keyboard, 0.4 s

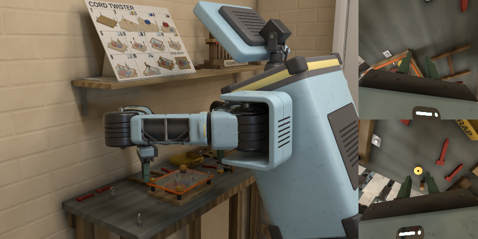R 167 474 1451, 0 100 0, -10 0 99, 36. L -129 478 1260, 0 100 -1, -24 1 97, 36. Base. Camera 540, 0 21 98, 100 1 0

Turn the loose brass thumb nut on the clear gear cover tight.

L> d47 f1 s1 x1
